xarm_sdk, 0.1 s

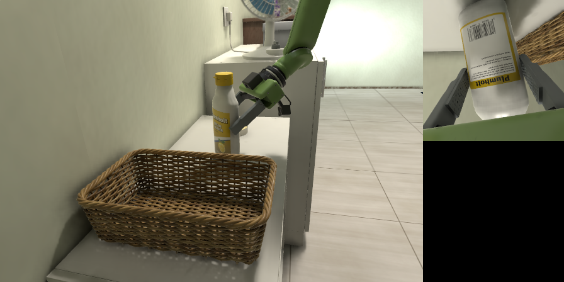R 520 -124 97, 66 48 -59, -60 80 -1, 78. Camera 370 492 320, 27 -88 -39, -96 -27 -6
arm.set_servo_cartesian([520.1, -124.3, 97.1, -178.6, 54.1, -142.3])
arm.set_gripper_position(640)

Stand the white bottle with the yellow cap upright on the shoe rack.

arm.set_servo_cartesian([520.0, -124.2, 98.1, -177.9, 54.4, -141.6])
arm.set_gripper_position(559)
